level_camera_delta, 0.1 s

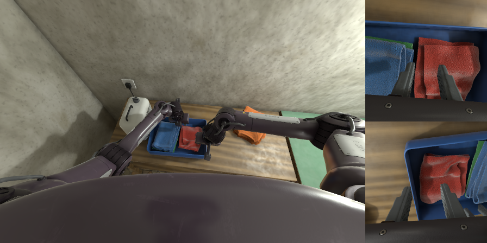R 109 683 260, -7 98 18, -99 -9 10, 42. L -6 755 414, 15 98 16, 98 -13 -13, 34. Base. Head 0 60. Camera 855, 0 87 50, 100 0 0

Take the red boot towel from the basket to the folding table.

R500500500 L513513500500500500500 B500500500 E500500
